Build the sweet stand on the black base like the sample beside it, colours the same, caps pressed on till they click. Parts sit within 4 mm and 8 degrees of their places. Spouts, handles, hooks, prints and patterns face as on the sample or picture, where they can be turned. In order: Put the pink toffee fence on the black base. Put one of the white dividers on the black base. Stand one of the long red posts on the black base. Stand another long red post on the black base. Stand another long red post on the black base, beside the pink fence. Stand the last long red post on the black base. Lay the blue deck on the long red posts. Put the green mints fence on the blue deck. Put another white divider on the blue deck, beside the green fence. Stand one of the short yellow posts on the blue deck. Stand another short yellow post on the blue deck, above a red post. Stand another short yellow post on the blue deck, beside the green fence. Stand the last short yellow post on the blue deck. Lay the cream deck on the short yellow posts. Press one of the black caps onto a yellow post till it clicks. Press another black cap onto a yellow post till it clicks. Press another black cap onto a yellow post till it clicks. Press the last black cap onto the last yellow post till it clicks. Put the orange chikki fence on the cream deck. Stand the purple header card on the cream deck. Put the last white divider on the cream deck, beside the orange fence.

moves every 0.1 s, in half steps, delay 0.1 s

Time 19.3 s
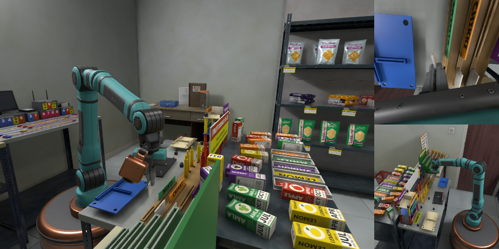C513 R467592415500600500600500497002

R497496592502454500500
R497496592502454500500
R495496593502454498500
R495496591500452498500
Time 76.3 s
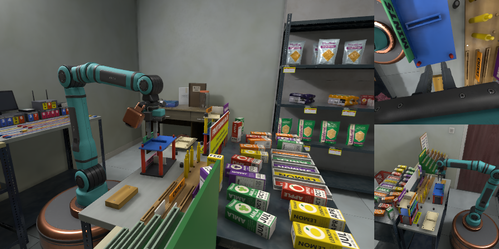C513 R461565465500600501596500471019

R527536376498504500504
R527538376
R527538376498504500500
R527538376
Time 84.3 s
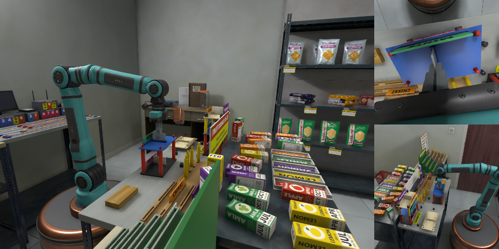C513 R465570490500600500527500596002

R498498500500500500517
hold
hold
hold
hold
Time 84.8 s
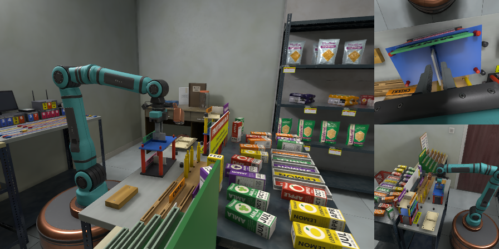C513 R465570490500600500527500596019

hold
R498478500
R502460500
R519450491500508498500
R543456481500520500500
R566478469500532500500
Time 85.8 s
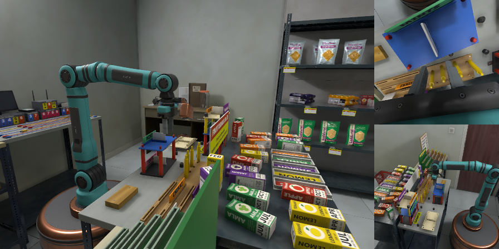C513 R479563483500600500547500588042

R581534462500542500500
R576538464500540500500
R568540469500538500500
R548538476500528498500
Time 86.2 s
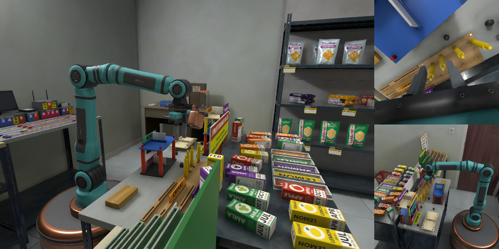C513 R494570477500600500568500573042

R531534486500518498500
R512520493500510500500
R504508498
hold
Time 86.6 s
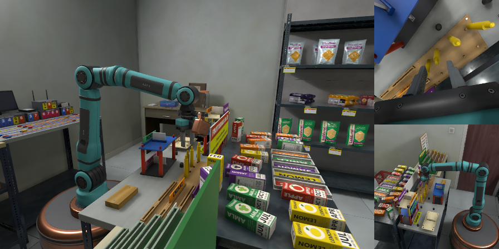C513 R501576473500600501578500563042

R498498500
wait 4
R496498500
hold
hold
R496518500
R496544500
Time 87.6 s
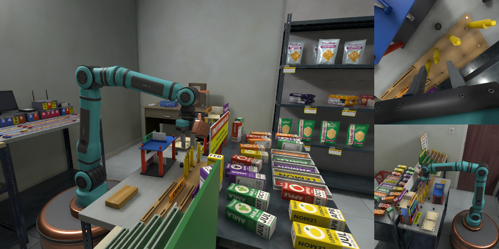C513 R501577473500600500578500562042

R498572500
R498584500
R498576500
R496558500498500498500
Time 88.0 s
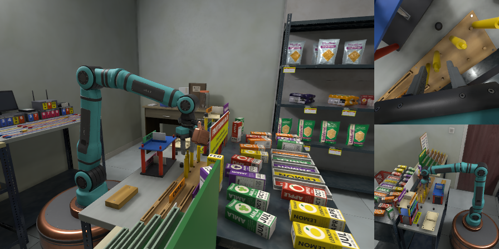C513 R501587473499600501578500562042

R496530500
R496512500
R498500500
R498498500500500500460
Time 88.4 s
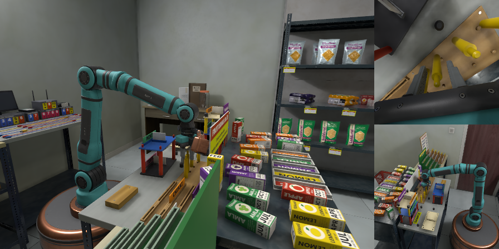C513 R501595473500600500578500562042

R498498500500500500460
R498498500500500500464
hold
hold
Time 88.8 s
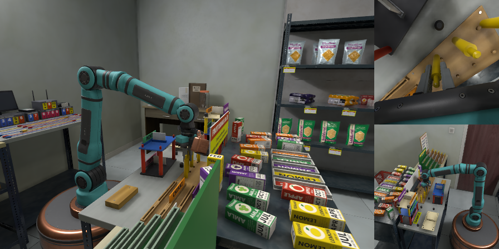C513 R501595473500600500578500562017

hold
R498476500
R498450500
R496418500500502500500
R492396501500506500500
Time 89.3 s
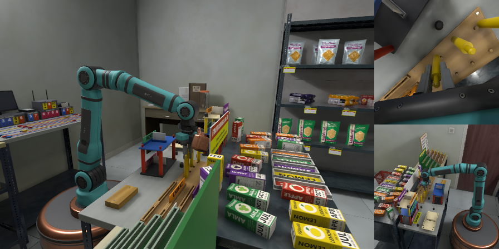C513 R501591473500600500578500562017

R480380499500510500500
R462374499500514500500
R434382497500514500500
R410396497500514500500
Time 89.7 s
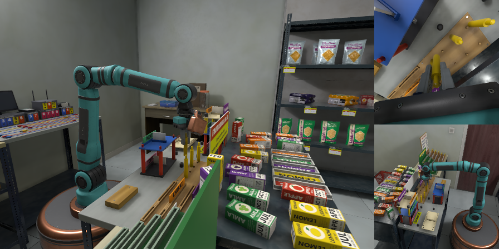C513 R497571473500600500582500557017

R387422496500514500500
R373442493500516500500
R365458494500516500500
R361466492500514500500
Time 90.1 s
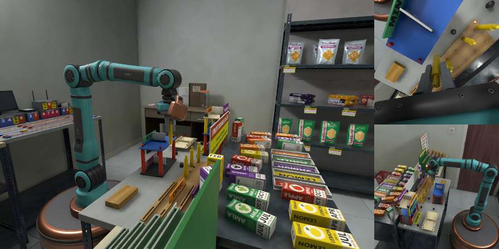C513 R478558472501600500587500550017

R363476494500514500500
R371486494500514502500
R397502496
R430514497498506502500
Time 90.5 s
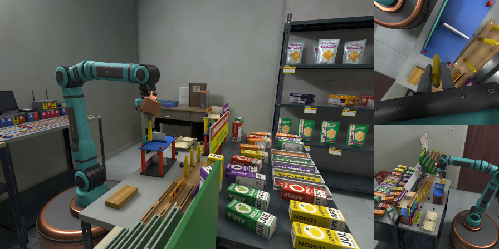C513 R455554471501600500591499542017

R464514499
R484506499
R494502500500500500500
hold
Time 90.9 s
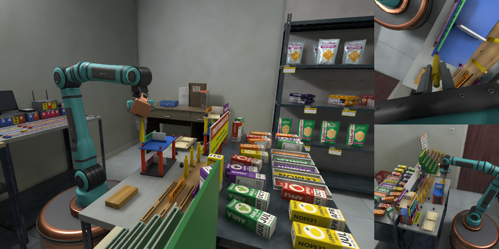C513 R448556471500600499591500540017

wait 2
R500496502
R500500502
R500508502
R498516502
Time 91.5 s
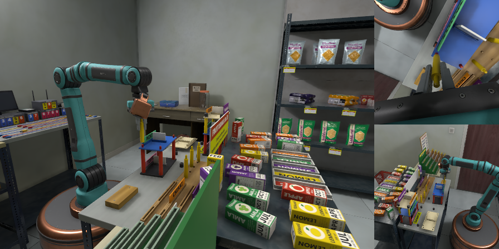C513 R448556471500600500591500540017

R498520502
R498522502
R498526502
R498530500
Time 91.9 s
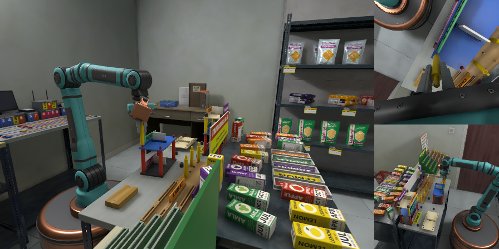C513 R448560471500600500591500540017

R500534500
R500534500
hold
hold
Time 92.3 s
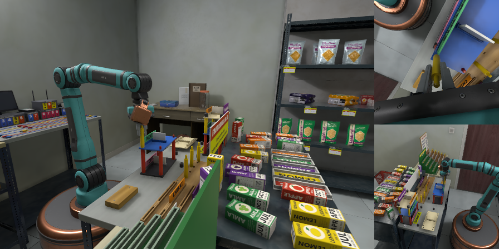C513 R448563471501600500591500540017

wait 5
R498510500
R498500500500500500517
R498498502
R498494502
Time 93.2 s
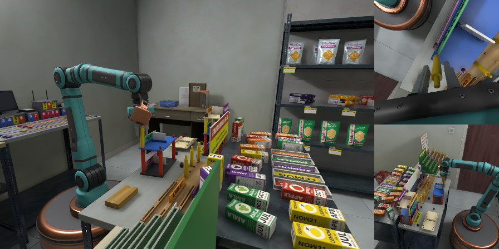C513 R448563471500600500591500540034

hold
hold
hold
hold
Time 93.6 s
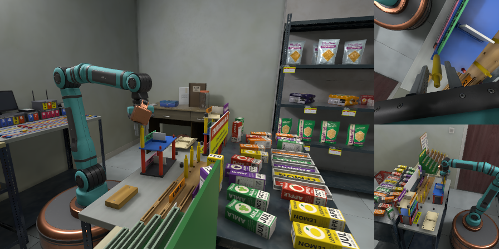C513 R448563471500600500591500540034

hold
hold
R500498502
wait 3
R498474502
R498448502
R498412502
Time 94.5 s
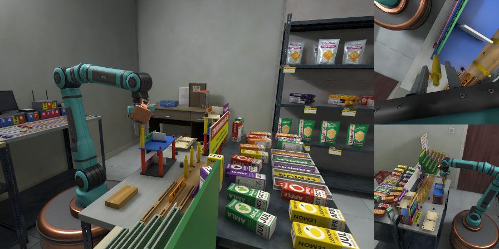C513 R448561471500600500591500540034

R506396500
R541418491
R579460484
R609512478
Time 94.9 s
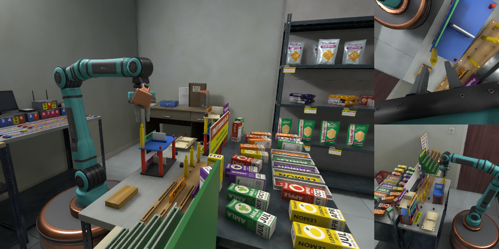C513 R452546470501600499591500540034

R617546477500500502508
R615564477
R613572478
R611574478
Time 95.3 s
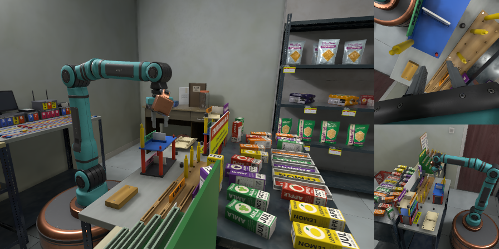C513 R472553466499600500591501540042

R609576478
R603578478
R593578481
R567570487502500498500
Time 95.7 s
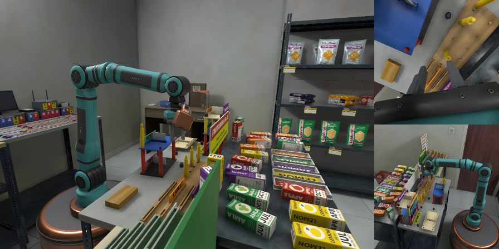C513 R491567461499600500591501540042

R541556491
R518532497
hold
R500500500
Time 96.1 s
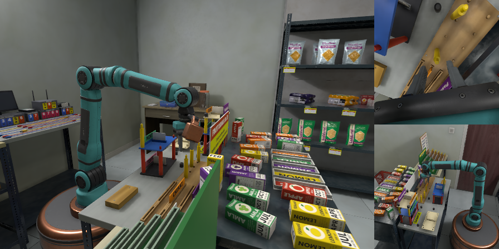C513 R499577460500600500591500541042

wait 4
R496496500
hold
hold
R498520500
R498544500
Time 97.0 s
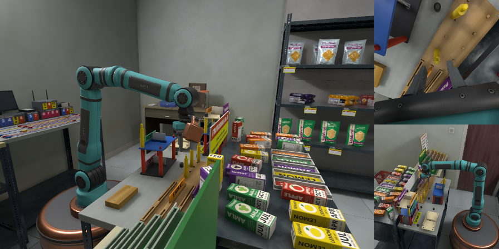C513 R499577460500600500591500540042

R498572500
R496582500
R496576500
R496558500
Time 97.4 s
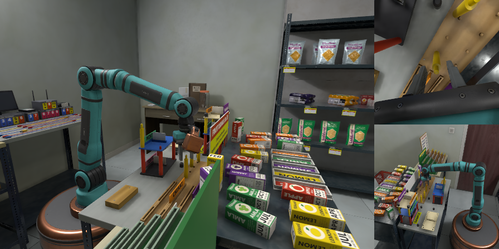C513 R499589460500600500591500540042

R498532500
hold
hold
R496498500500500500460
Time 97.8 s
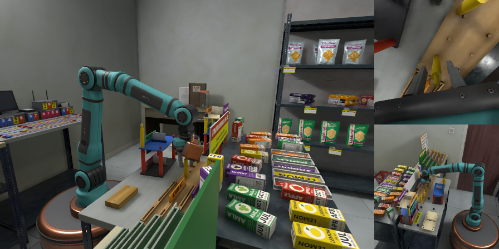C513 R499595459500600500591500540042

R496498500500500500460
R498498500500500500468
R498496500
hold
hold
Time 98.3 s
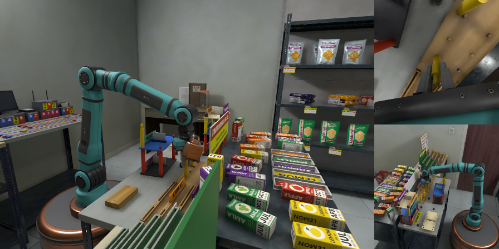C513 R499595459500600500591500540017

R498478500
R498460500
R496434502
R492418503
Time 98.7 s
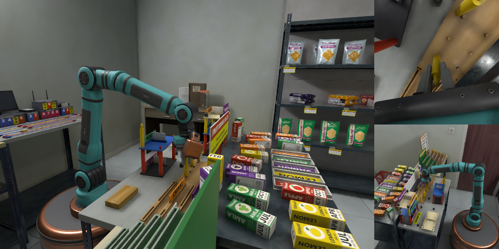C513 R499591459500600500591500540017

R482400503
R472390504
R454388507
R439394511
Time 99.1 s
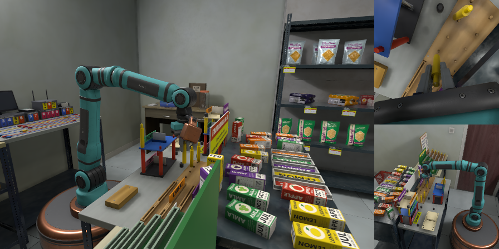C513 R496575460500600500591500540017

R421408514
R409422515
R401438515
R405452515
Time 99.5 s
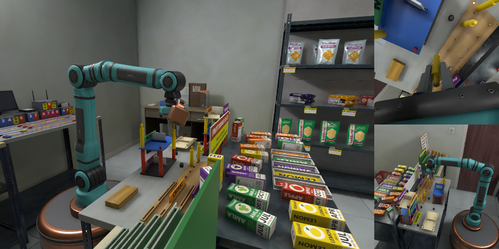C513 R483559462500600500591500540017

R423476512
R447498510
R472508506
hold
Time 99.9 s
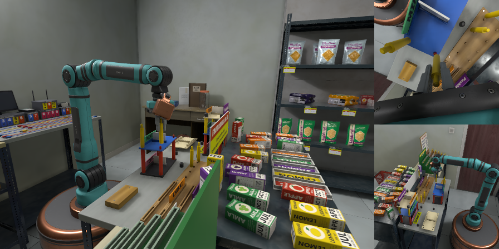C513 R470556464500600500591500540017

hold
hold
R496504500
R496512500
R496518500
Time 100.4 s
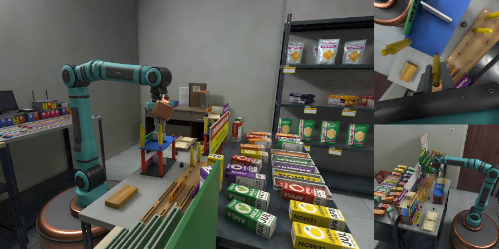C513 R470557465500600500591500540017

R498520500
R498522502
R498528502
R498530500
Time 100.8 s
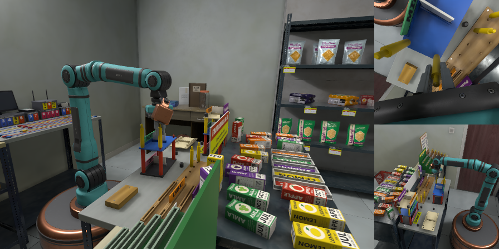C513 R470561465500600500591500540017

R500532500
R500526500
hold
hold
hold
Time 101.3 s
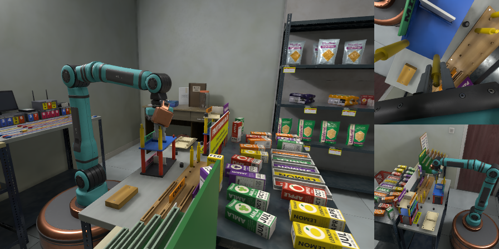C513 R470563465500600500591500540017

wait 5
R498510500
R498500500500500500517
R498496500
hold
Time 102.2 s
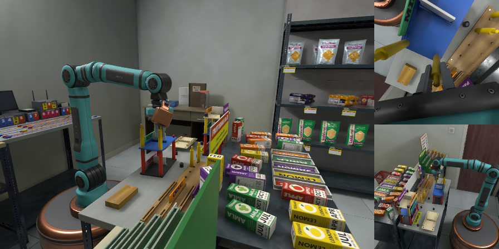C513 R470563464500600501591500540027

hold
hold
hold
R498476502
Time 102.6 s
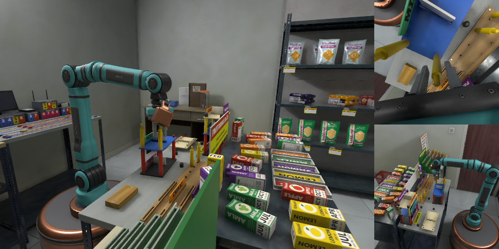C513 R470562465500600500591500540034

R498452502
R498416502
R497400508
R501422538
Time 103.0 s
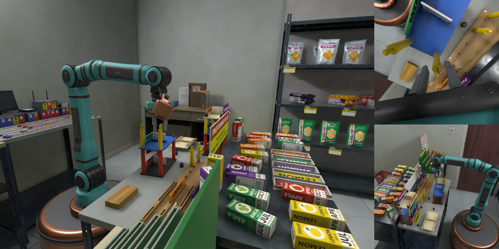C513 R470553465500600500591500540034

R507464572
R533514588
R560548580500500500508
R585568562
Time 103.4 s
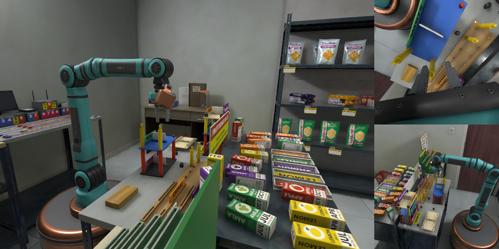C513 R473548476500600500591500540035

R598574549
R603572540
R603570534
R599572531
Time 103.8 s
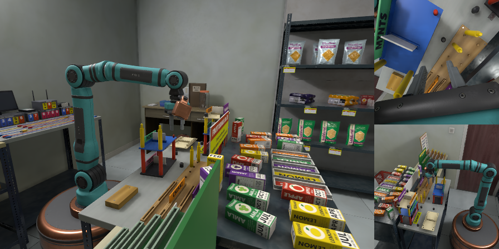C513 R490561484499600500591501541042

R588572526
R564566519
R539552511
R516530505
